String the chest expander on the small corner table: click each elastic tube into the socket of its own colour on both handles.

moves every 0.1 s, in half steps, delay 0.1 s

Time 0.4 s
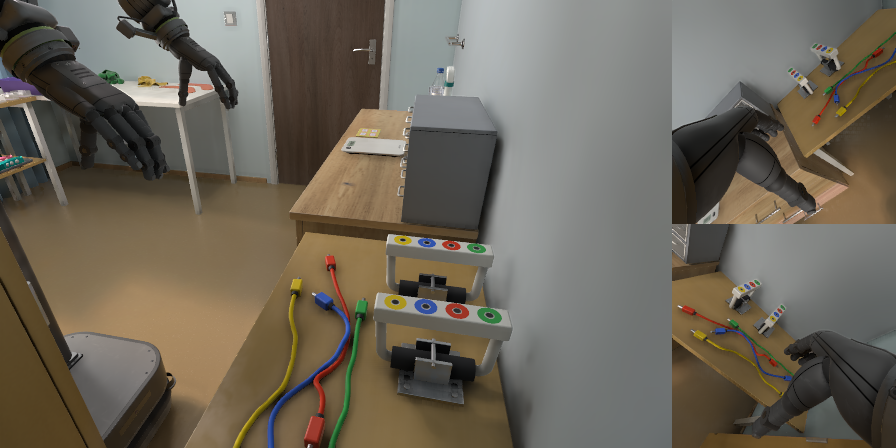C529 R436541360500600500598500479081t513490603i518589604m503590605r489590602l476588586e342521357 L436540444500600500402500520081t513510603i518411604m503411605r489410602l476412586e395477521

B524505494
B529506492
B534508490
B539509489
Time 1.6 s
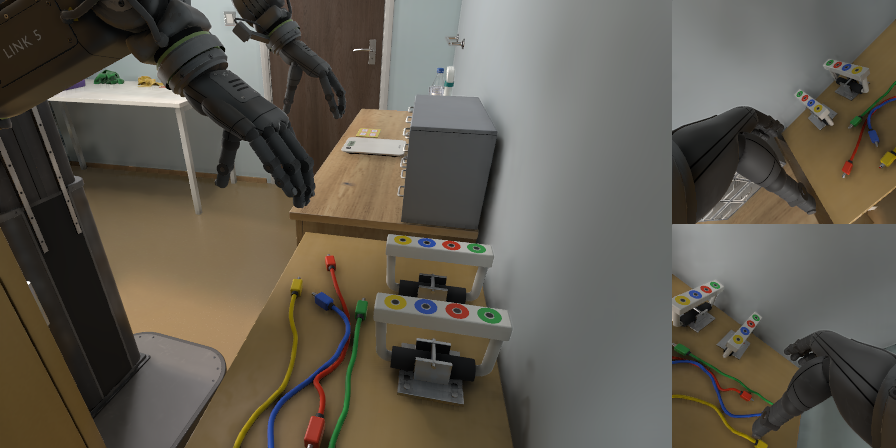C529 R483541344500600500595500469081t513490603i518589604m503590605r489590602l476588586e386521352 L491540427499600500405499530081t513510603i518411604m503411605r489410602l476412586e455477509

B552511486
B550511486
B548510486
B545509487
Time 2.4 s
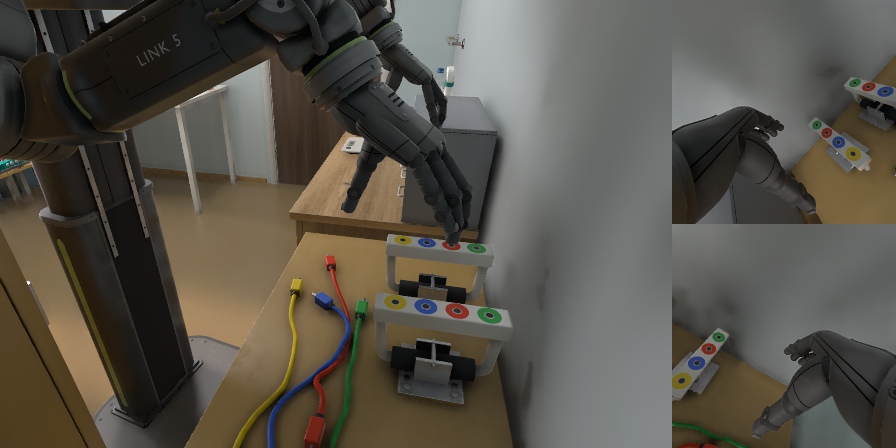C529 R516541328500600500592500462081t513490603i518589604m503590605r489590602l476588586e421521344 L531540411499600500407499538081t513510603i518411604m503411605r489410602l476412586e502477495

B522505494
L496498500 B517503496
R496498500 B511502497
hold
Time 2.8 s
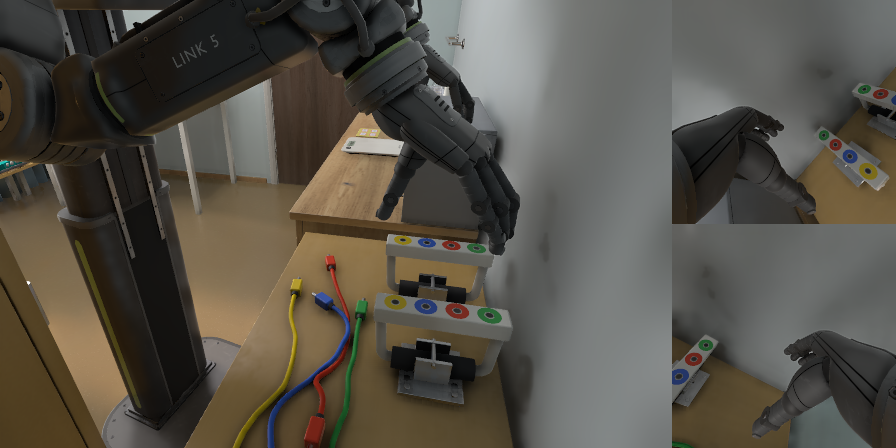C529 R523541325500600500592500460081t513490603i518589604m503590605r489590602l476588586e429521341 L539540407499600500408499539081t513510603i518411604m503411605r489410602l476412586e514477491

hold
hold
hold
hold
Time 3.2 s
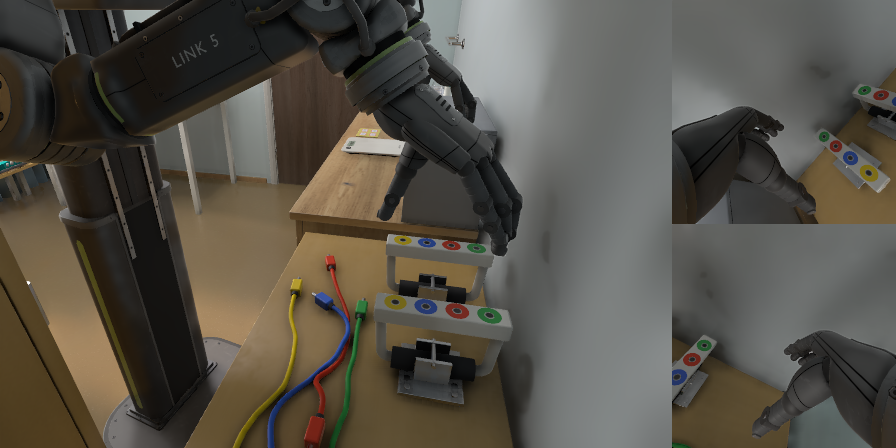C529 R522541325500600500592500460081t513490603i518589604m503590605r489590602l476588586e430521341 L539540407500600500408500540081t513510603i518411604m503411605r489410602l476412586e515477490

hold
R499502502
R490506509501498498500
R475518520500494494500e473524519
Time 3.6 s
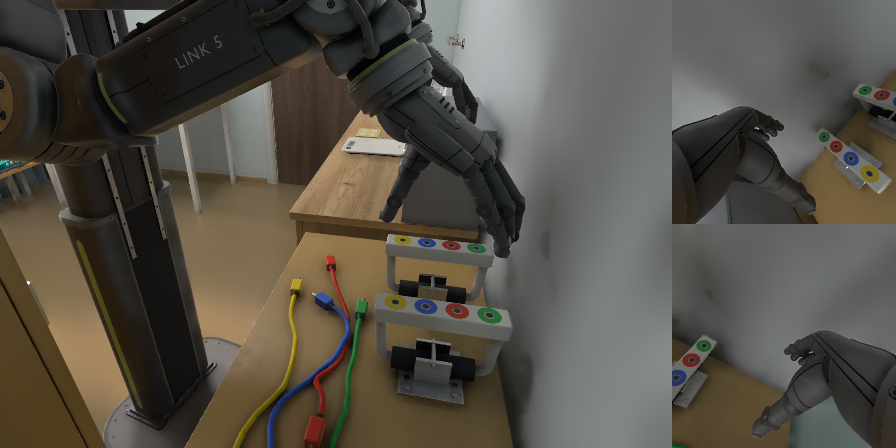C529 R523541325500600500592500460081t513490603i518589604m503590605r489590602l476588586e430521341 L540540407499600500408499539081t513510603i518411604m503411605r489410602l476412586e515477490

R456532534500490489500e448542537
R434546544498488484500e421556556
R412550546497488481500e395562571
R389548543493492480500e373560584
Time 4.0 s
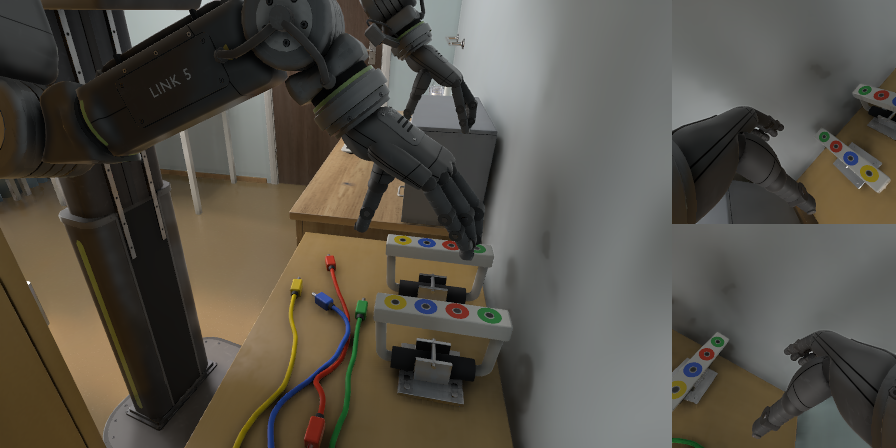C529 R516547330506600500594494465081t513490603i518589604m503590605r489590602l476588586e423527346 L540540407499600500408499539081t513510603i518411604m503411605r489410602l476412586e515477490

R371538535489496480500e358550593
R360526525483500482500e353534595
R358512513480502485500e359516591
R370502505480504490500e374502580
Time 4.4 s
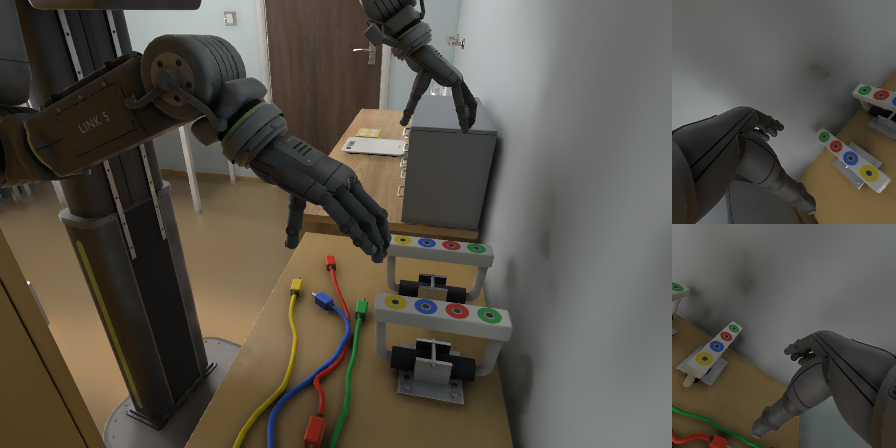C529 R496553335518598494593481469081t513490603i518589604m503590605r489590602l476588586e400536359 L540540407499600500408499539081t513510603i518411604m503411605r489410602l476412586e515477490

R394496500483504495500e401494563
R426494500486502497500e435492542
R459494500
R481496499
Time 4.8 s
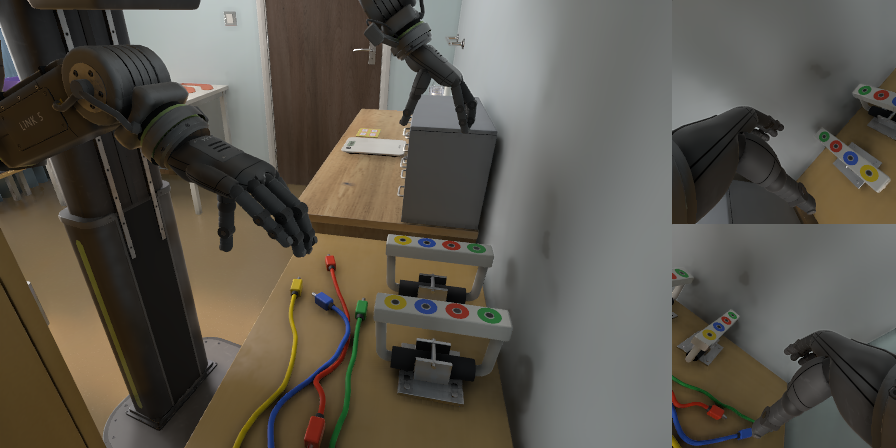C529 R480552335522596485592475469081t513490603i518589604m503590605r489590602l476588586e382535370 L539540407499600500408499539081t513510603i518411604m503411605r489410602l476412586e515477490

hold
hold
hold
hold
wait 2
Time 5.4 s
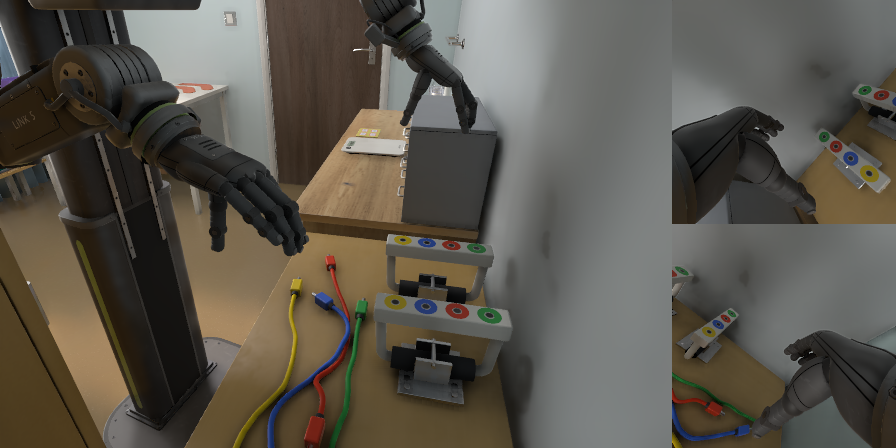C529 R479552334522596484592474469081t513490603i518589604m503590605r489590602l476588586e380535372 L540540407499600500408499540081t513510603i518411604m503411605r489410602l476412586e515477490

R497498503
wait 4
L494500498500502500500
L483506489499506497500
L467516476499514497500e494532489
L446528458498522495500e488556482
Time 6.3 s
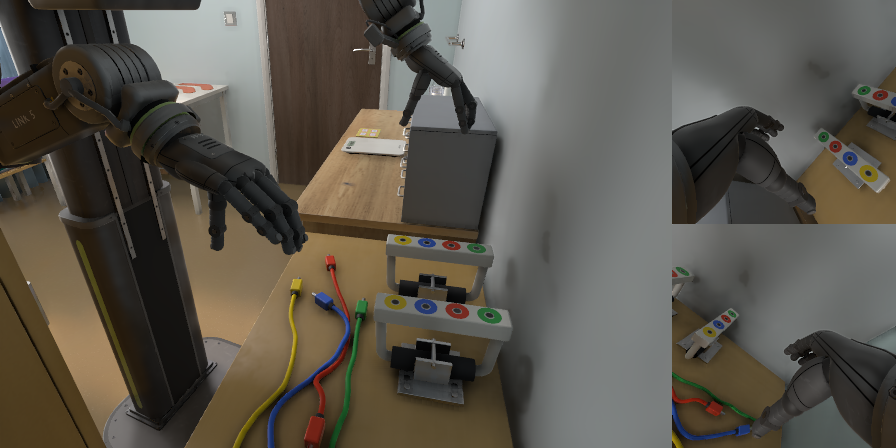C529 R479552335522596484592474469081t513490603i518589604m503590605r489590602l476588586e380535372 L539541406500600500409500540081t513510603i518411604m503411605r489410602l476412586e515478490

L426534444495530491500e479578476
L403538430491536490500e468598472
L386536421486538488500e453614472
L374530418480538485500e434630471
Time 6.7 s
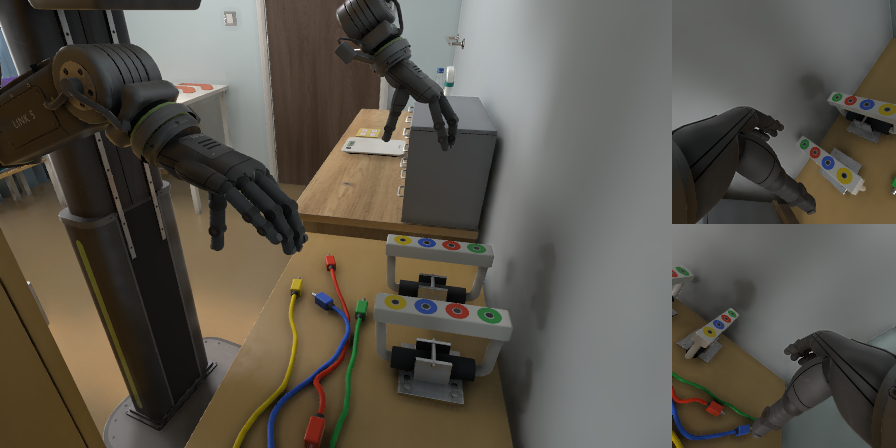C529 R479552335522596484592474469081t513490603i518589604m503590605r489590602l476588586e380535372 L529546398503600498416504554081t513510603i518411604m503410605r489410602l476412586e512488486

L370520421476534484500e413640475
L373508430473526482500e392644479
L387496445473514482500e370640485
L403488467473502480500e348632491
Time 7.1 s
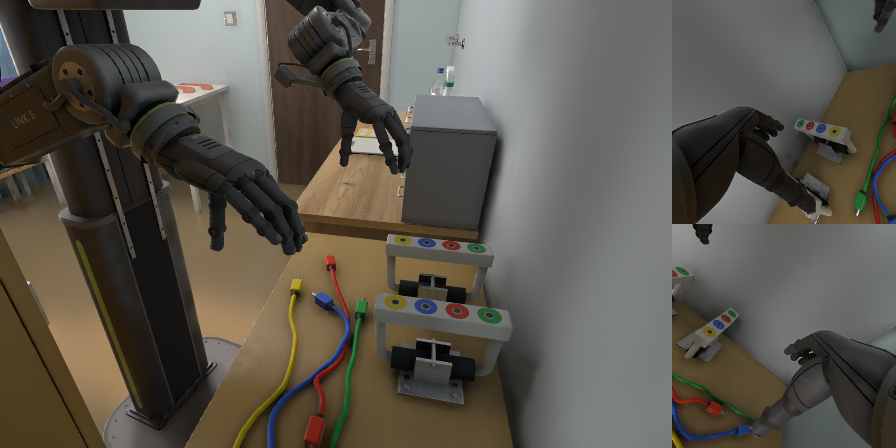C529 R479552334522596484592474469081t513490603i518589604m503590605r489590602l476588586e380535372 L509550384510598486429517568081t513510603i518411604m503410605r489410602l476412586e500510481

L428486492480488481500e332618498
R497500501 L451490519486476481500e321600504
L473496545495468481500e315578508
L487506568504462484500e318556512
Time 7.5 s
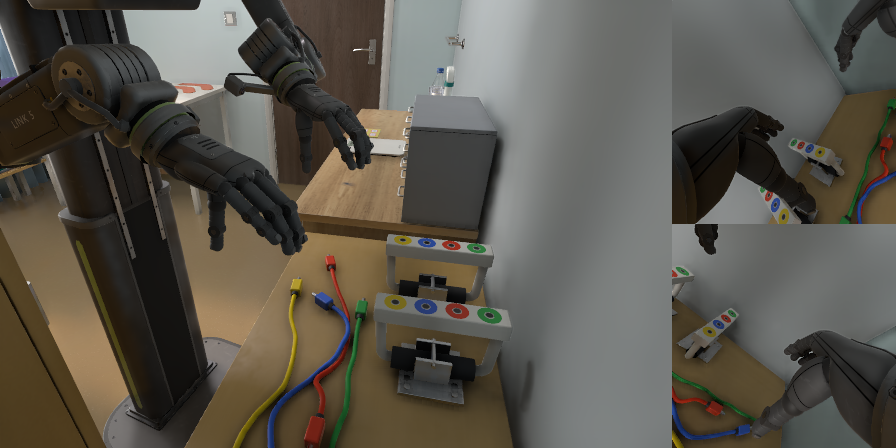C529 R479552334522596484592474469081t513490603i518589604m503590605r489590602l476588586e380535372 L496548380520594474430532563081t513510603i518411604m503410605r489410602l476412586e475530480

L497516587514460486500e326534513
L499522597520460489500e342518511
L501526598523462492500e364506511
L498524590524468495500e388498508
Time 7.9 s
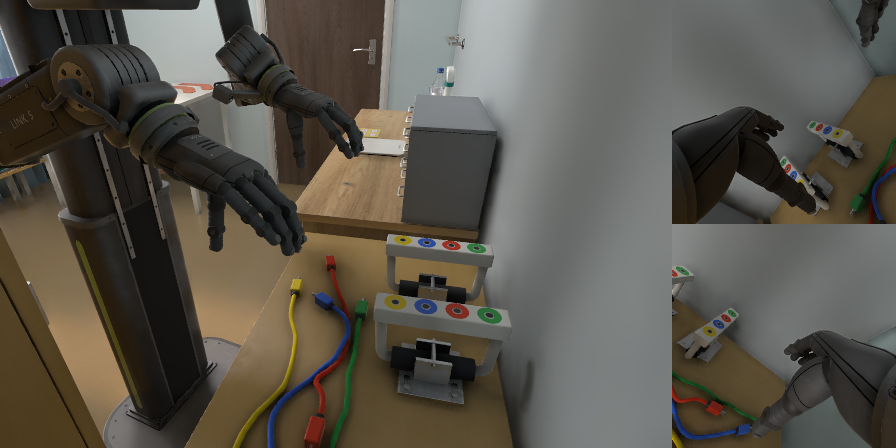C529 R479552334522596484592474469081t513490603i518589604m503590605r489590602l476588586e380535372 L495549392532593484421536550081t513510603i518411604m503410605r489410602l476412586e448537482

L497520575521476496500e415494506
L496514552516484498500e443494502
hold
hold
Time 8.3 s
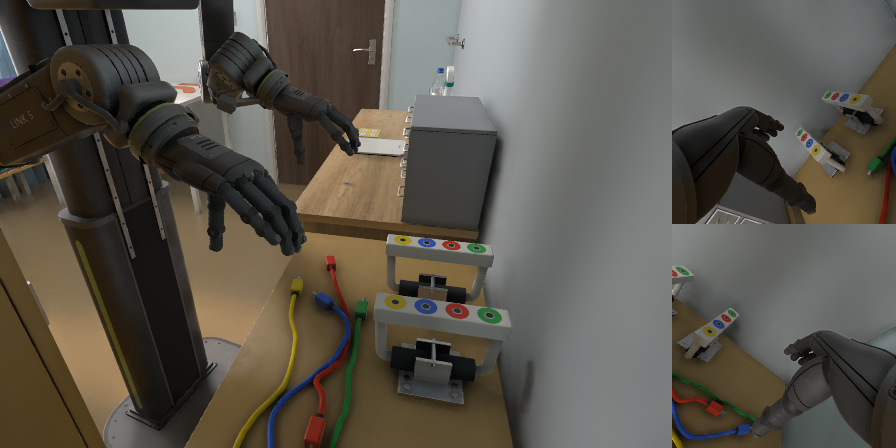C529 R479552334522596484592474469081t513490603i518589604m503590605r489590602l476588586e380535372 L495553405535594500415532541081t513510603i518411604m503410605r489410602l476412586e432537483

hold
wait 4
L498498504
hold
hold
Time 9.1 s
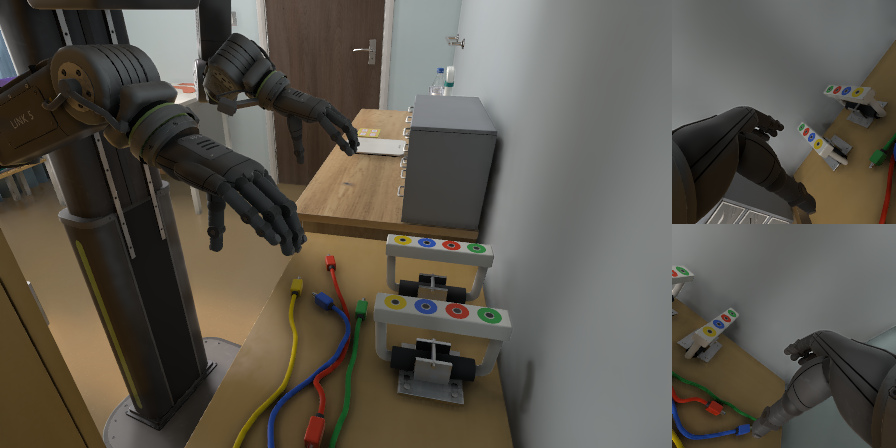C529 R479552334522596484592474469081t513490603i518589604m503590605r489590602l476588586e380535372 L495553406535594502414531540081t513510603i518411604m503410605r489410602l476412586e431536483

hold
hold
R499504502e502508501 L497506501e498506499
R499516502e502518501 L499516502e498518499
R499532502e502534501 L499532502e498534499
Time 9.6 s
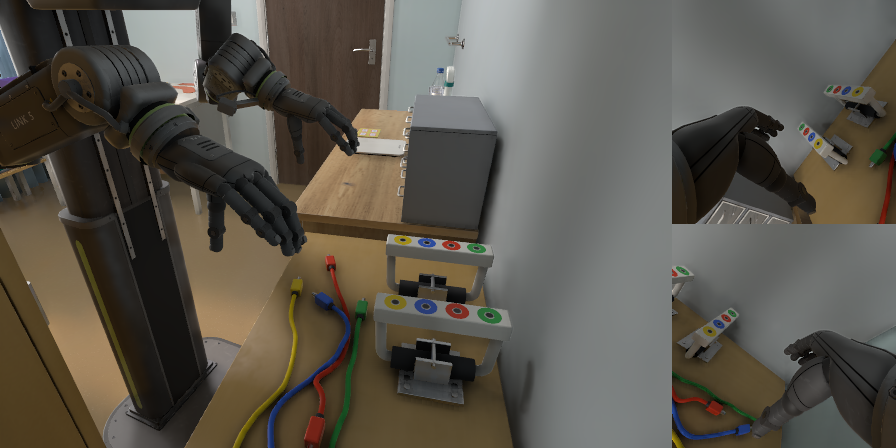C529 R479553334522596484592474469081t513490603i518589604m503590605r489590602l476588586e380535372 L495554406535594502414531540081t513510603i518411604m503410605r489410602l476412586e430537483

R499548502e500546500 L499548502e499546502
R499562502e499554502 L499562502e499552502
R499564502e499556502 L499564502e499556502
R499562502e499556502 L499564502e499556502
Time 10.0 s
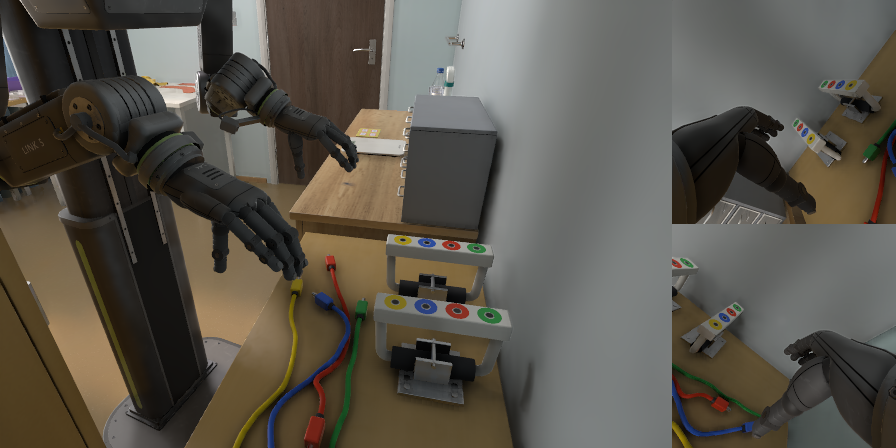C529 R479561334522596484592474469081t513490603i518589604m503590605r489590602l476588586e380541372 L495562407535594502414531540081t513510603i518411604m503410605r489410602l476412586e430543483

R497558501e500556500 L499558502e499556502
R497556501e500556500 L499556502e500556500
R499554502e501556498 L497554501e500556500
R500554500e501556498 L497554501e500556500
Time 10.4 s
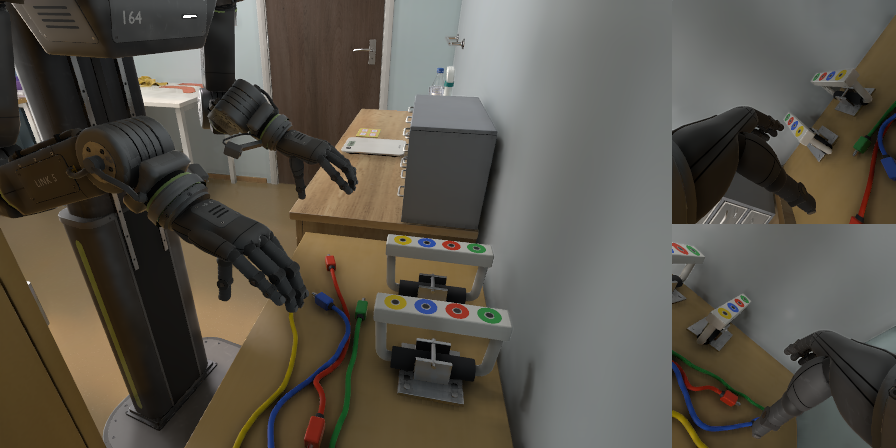C529 R479570334522596484592474469081t513490603i518589604m503590605r489590602l476588586e380551372 L495572407535594502414531540081t513510603i518411604m503410605r489410602l476412586e430552484

R500554500e501556498 L499554502e500556500
R499554502e500556500 L499554502e500556500
R499554502e500556500 L499554502e500556500
R499554502e502556501 L500554500e500556500
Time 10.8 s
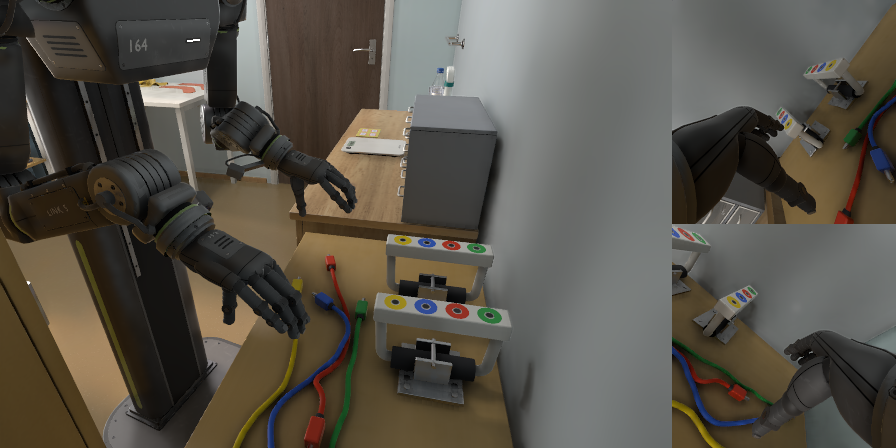C529 R479579334522596484592474469081t513490603i518589604m503590605r489590602l476588586e380560372 L495581407535594502414531540081t513510603i518411604m503410605r489410602l476412586e430561484

R499550502e503556499 L500550500e501556498
R499540502e503554497 L500540500e502554496
R499524502e503538497 L499524502e501538498
hold
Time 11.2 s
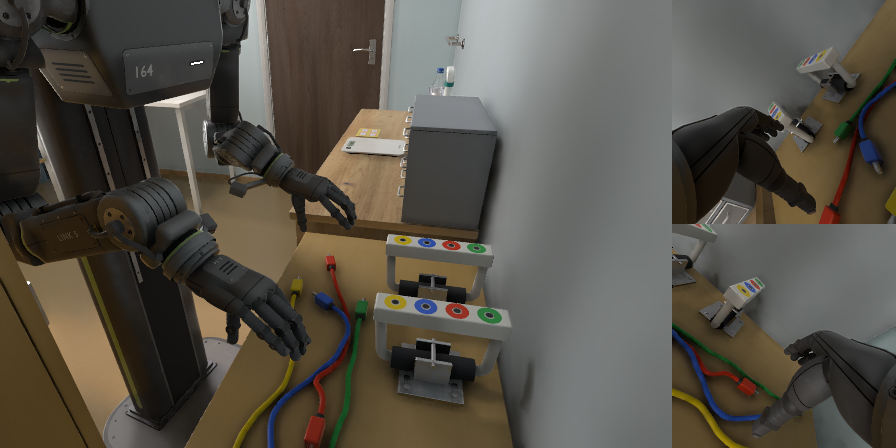C529 R479587334522596484592474469081t513490603i518589604m503590605r489590602l476588586e380569372 L495589406535594502414531540081t513510603i518411604m503410605r489410602l476412586e430570483

hold
hold
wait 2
Li501500500r500511501l500503502
Li502500500m501500500r500539494l501520506
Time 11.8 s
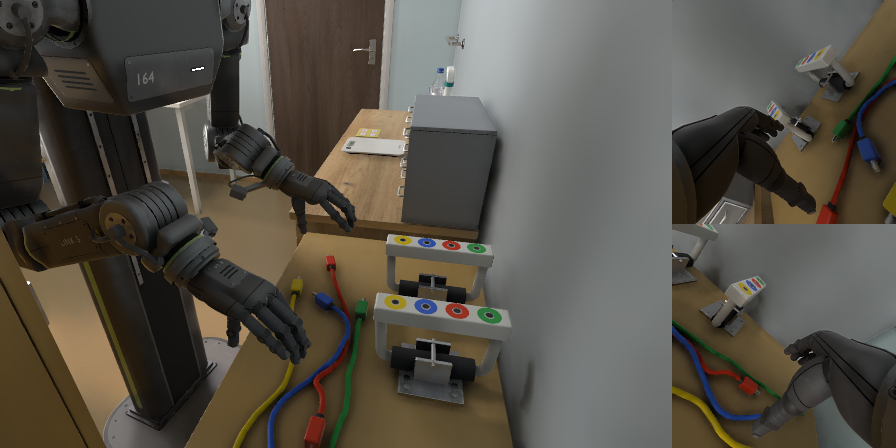C529 R479588334522596484592474469081t513490603i518589604m503590605r489590602l476588586e380571372 L495589407535594502414531540081t513510603i518411604m503410605r489410602l476412586e430573483

Lm502500500r501551474l505547495
Lr502539459l506550470
Lr502517462l504530461
Lr500503479l501507471
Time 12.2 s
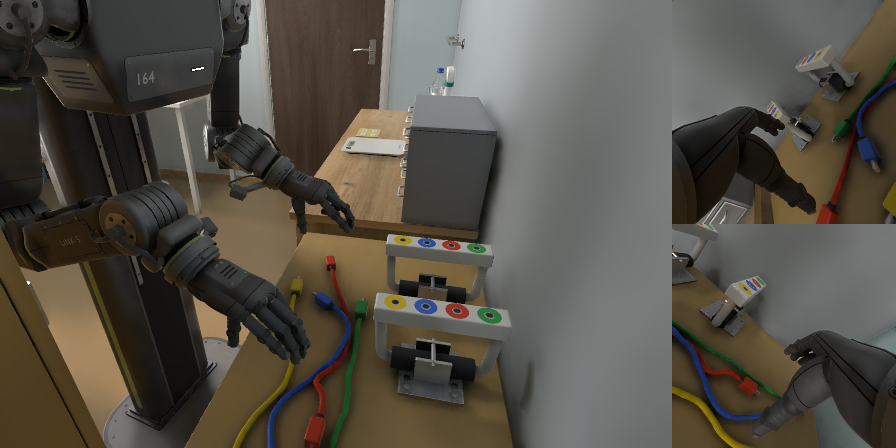C529 R479588334522596484592474469081t513490603i518589604m503590605r489590602l476588586e380571372 L495589407535594502414531540081t513510603i520411604m505410605r491465569l482466570e430573483

Lr500500493
Lr500500498
hold
Ri501500500r500489501l500497502 Ll500500499
Rm501500500r500467495l501480506
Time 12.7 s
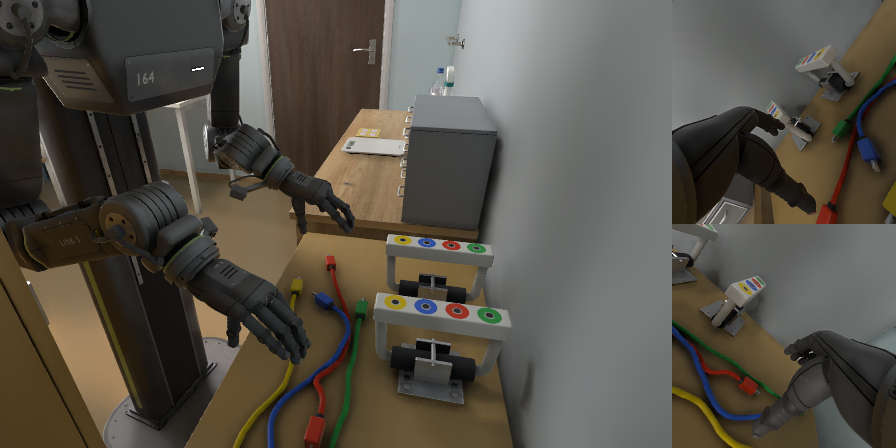C529 R479588334522596484592474469081t513490603i518589604m503590605r489589602l476588586e380571372 L495589407535594502414531540081t513511603i520411604m505410605r491466556l482467551e430573483

Ri502500500m502500500r501449473l505453495
Rr502458459l506450470
Rr502481461l504470461
Rr501496482l501493473
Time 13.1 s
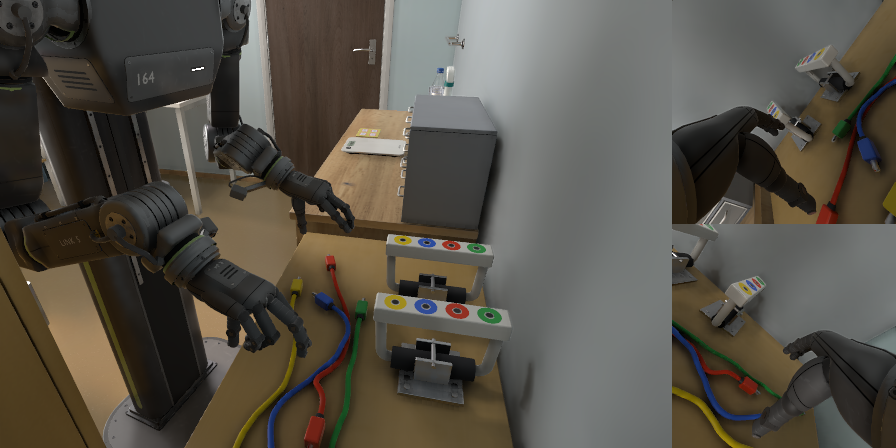C529 R479588334522596484592474469081t513490603i520589604m505590605r491534569l482534570e380571372 L495589407535594502414531540081t513511603i520411604m505410605r491466556l482467550e430573483

Rl500501489
Rr500500498 Lt500499500i500503501m500501500
Rr500500497l500500497 L503502497500498500500t500494501i500509501m500507500
Rr500500498 L508504492501496503500t500488501i500514501m500512500
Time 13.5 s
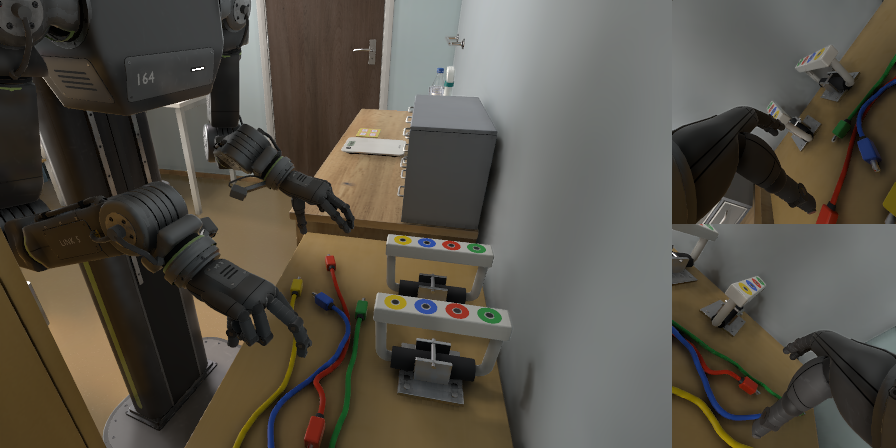C529 R479588334522596484592474469081t513489603i520589604m505590605r492533557l482533551e380571372 L495589407535594502414531540081t513510603i520413605m505411605r491466556l482467550e430573483

Rr500500499 L515508485502494505500t500485501i500512500m500512500
L522514479501490509500t500487500i500511500m500512500
L532520470502488512500t500488500i500511500m500512500
L539526462502488512500t500487500i500511500m500512500
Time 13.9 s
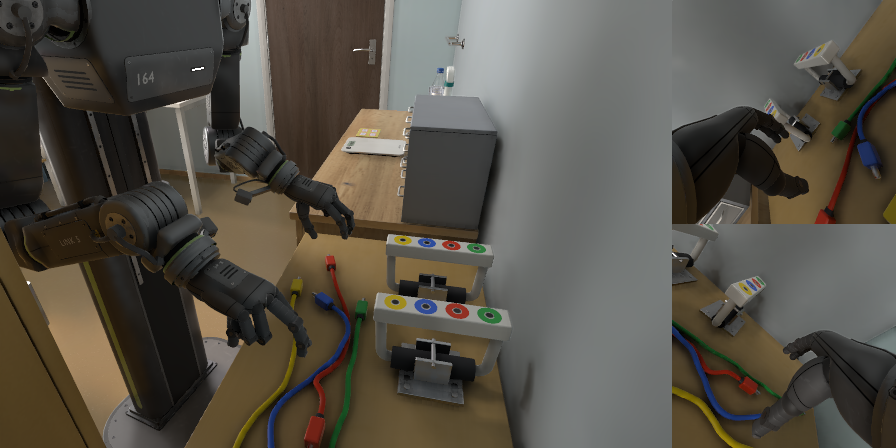C529 R479588334522596484592474469081t513489603i520589604m505590605r492533556l482533550e380571372 L497591404532595504412528537052t513493605i520430606m505427605r491466556l482467550e431573479

L544530457502488512500t500498500i500500499m500506500e545504438
L544534455502488512500t500489498i500504499m500504499r500500499l501500499e561502445
L544538457501488513500t500499500i500504500m500503500l501500500e571498454
L543542459502488512500t500497500m500504500e574494457
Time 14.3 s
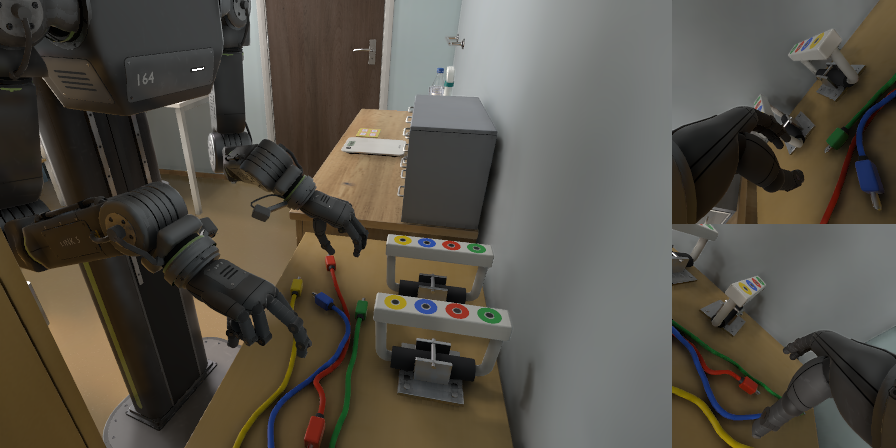C529 R479588334522596484592474469081t513489603i520589604m505590605r492533556l482533550e380571372 L504597397525597507407522531034t513482604i520437605m505436605r491466555l482467550e437574469

L538542466502488512500t500494500i500502500m500503500e569492464
L530540474502488512500t500501500m500501500e564492470
L520534482502490512500t500495499i500503499m500503499e551492480
L512528492503492510500t500502500i501500500m500501500e538494487
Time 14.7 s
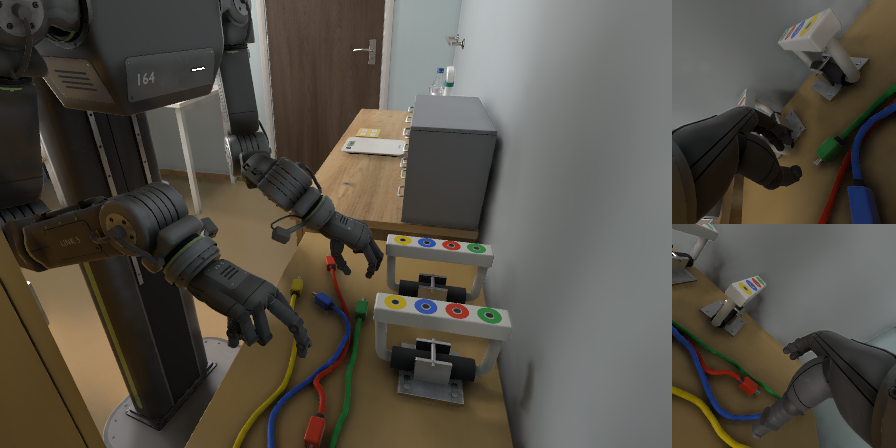C529 R479588334522596484592474469081t513489603i520589604m505590605r492533556l482533550e380571372 L510604391518598510404515525028t513481604i520440605m505439605r491466555l482467550e449573463

L505520498501494507500e524496495
Li500499501
hold
hold
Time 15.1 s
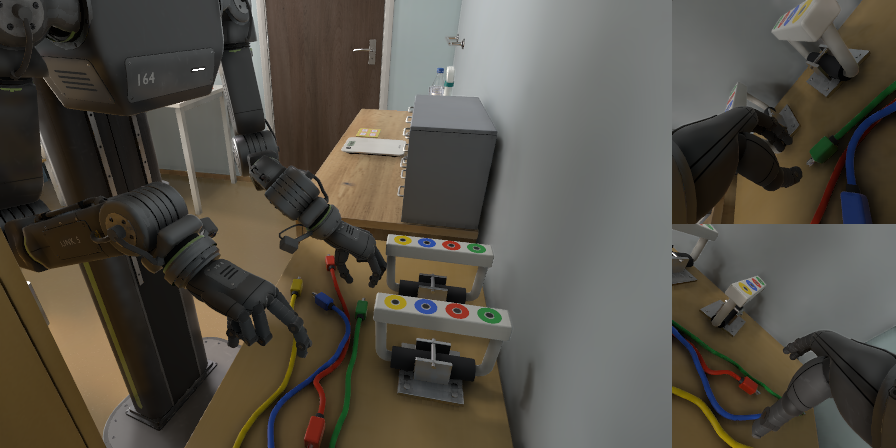C529 R479588334522596484592474469081t513489603i520589604m505590605r492533556l482533550e380571372 L511607391514598512403511522028t513481604i520440605m505440605r491466555l482467550e454572461

hold
L500504494499502502500t500502500i500498499m500498500
L502510484500504504500e522494489
L505520472501506509500t500501500i500499500e535488482
L506530466503508510500e546484478
L507540468502508512500e548484479
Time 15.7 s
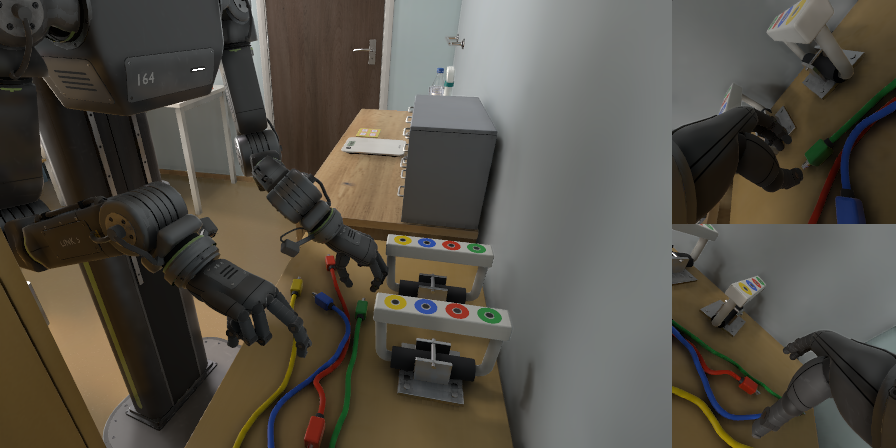C529 R479588334522596484592474469081t513489603i520589604m505590605r492533556l482533550e380571372 L511609388512599512403509523032t513483604i520438605m505439605r491466555l482467550e457571460

L505544476502508512500e536486480
L503540486503506510500e523490486
L500532494501506507500t500497500i500503500m500502500
L499518497500504504500t500495500i500505500m500505500
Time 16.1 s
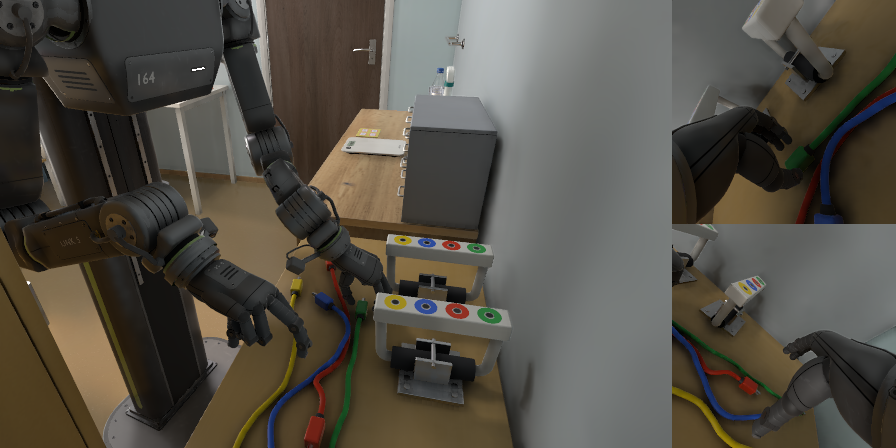C529 R479588334522596484592474469081t513489603i520589604m505590605r492533556l482533550e380571372 L512615384506599513404502527032t513483604i520439605m505438605r491466555l482467550e463569457

L498508499i500505500e513496499
L498502499t500496500i500505500m500505500
L498500499t500497500i500505500m500505500
L496500498t500497500i500505500m500505500
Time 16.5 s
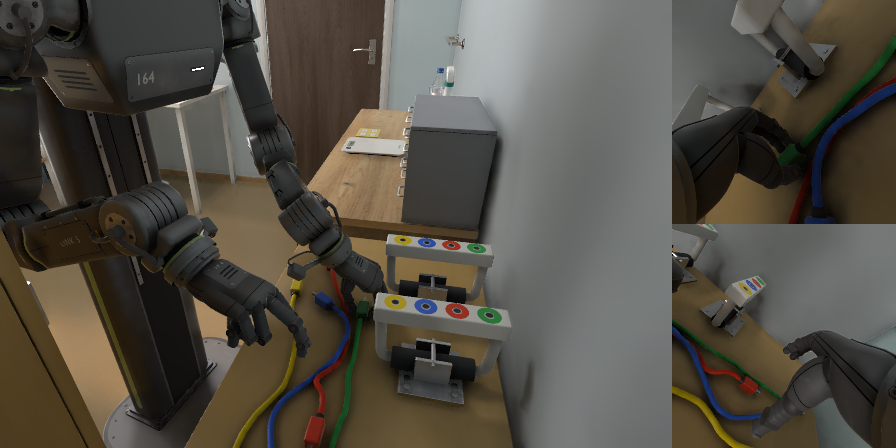C529 R479588334522596484592474469081t513489603i520589604m505590605r492533556l482533550e380571372 L512618383505599513404501529021t513478604i520444605m505444605r491466555l482467550e464568457

L496498498t500499500m500505500
L497490503498498499500t500501500i500500499m500505500
Rt500503501i500495501m500497500 L498480510496496498500t501493499i499504499m500502499
R504502502499500502500t500508501i500489501m500492500e505502489 L499464519494494498500t502483495i499507498m500504497r500500498l500500498
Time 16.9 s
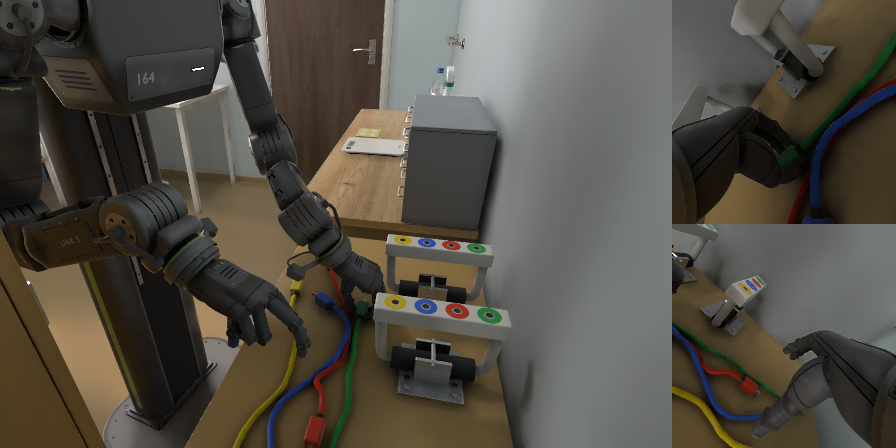C529 R479588334522596484592474469081t513489603i520589604m505590605r492533556l482533550e380571372 L512618383504599513404501529018t512479605i520448605m505449606r491466555l482467550e464568456

R508506501498498504500t500512501i500486501m500488500e507500477 L496452531493494497500t502477492i498511497m500507496e483512530
R517514501498498506500t500512500i500489500m500488500e513500464 L484450550491492496500t502480493r500500497l501500498e450522542
R526520500499496508500t500511500i500489500m500488500e521500465 L472458573491492496500t502480493i498512496m499510496l501500498e425526556
R533530498498496510500t500512500i500489500m500488500 L475474602493490495500r500500498e425524582
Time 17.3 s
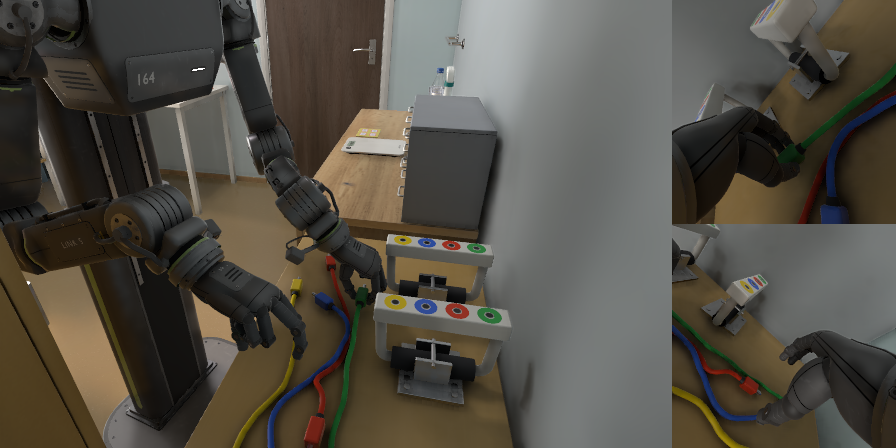C529 R480589334520597484592476470062t513501605i520574606m505578605r492533556l482533550e381571369 L511611387505599509403503526015t513475604i520448606m506448605r492466553l482467548e462570461

R541536500498494510500t500508500i500494500m500488500 L484488623493490495500r500500498l500500498
R545542501496494509500t500507500i500499500m500498500r500500499 L495498634493490495500
R548544500496494509500t500501500i500497500m500499500 L501504639491490496500m500509496r500500498l500500498e451500618
R545546501496494509500t500503500m500498500 L503504640491490496500e429494605
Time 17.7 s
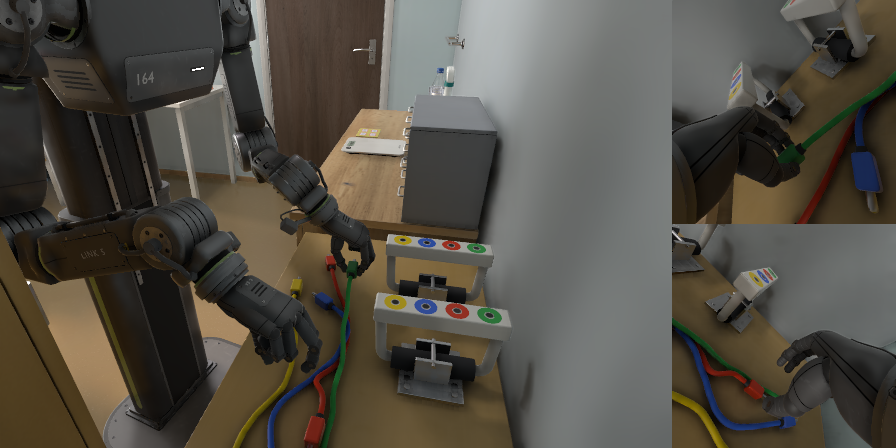C529 R486595334515597483594481473040t513513605i520565606m505565605r492533556l482533550e387572365 L508608404507600505402506520014t513475604i519448606m505449605r492467551l482467546e451573476

R539548499498496510500t500505499i500496499m500496499e541502478 L504504638492492494500e420488595
R530546500498496510500t501514497i499493498m500492498r500501498l500501498 L505504625493492495500r500499498l500499499
R522540498498496510500t500502500i500499500m500499500r500501500l501500500 L505504608493492495500
R515532500497496507500t500497501i500502501r500500501 L505502587493492495500
